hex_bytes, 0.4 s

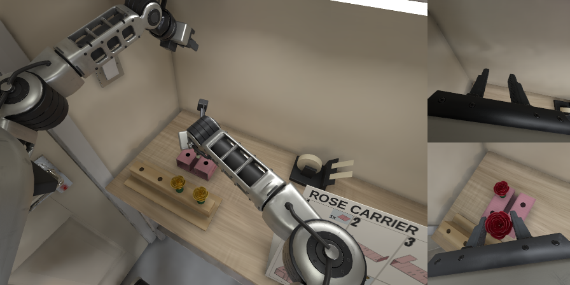R -43 484 409, -14 81 57, 97 0 23, 46. L -75 284 642, 36 64 68, 88 0 -47, 40. Camera 655, 2 77 64, 100 -2 0

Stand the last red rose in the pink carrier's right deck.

74991A8DD7DC7FF83A9C6800800800800800800A32
